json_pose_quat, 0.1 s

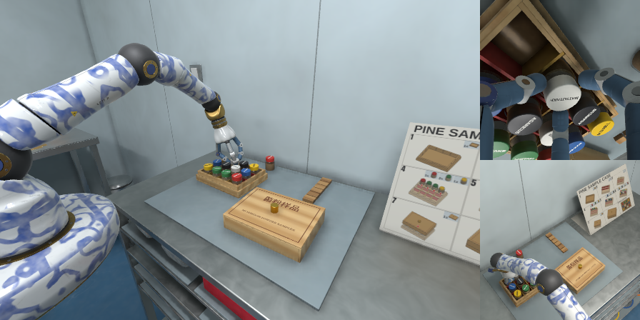R 693 10 918, 14 -26 -95, 36 -89 30, 39, tips 0 -23 145, 25 15 146, -26 16 146. Base. Camera 73 -574 1282, 69 61 -39, 65 -76 -5
{"arm": {"position": [0.693, 0.010, 0.918], "rotation": [0.145, 0.970, 0.191, 0.045], "gripper": 0.039, "thumb": [0.000, -0.023, 0.145], "index": [0.025, 0.015, 0.146], "middle": [-0.026, 0.016, 0.146]}, "base": [0.000, 0.000, 0.000]}

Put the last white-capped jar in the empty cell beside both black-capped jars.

{"arm": {"position": [0.693, 0.011, 0.918], "gripper": 0.052, "thumb": [0.000, -0.037, 0.147], "index": [0.028, 0.016, 0.147], "middle": [-0.028, 0.017, 0.147]}}
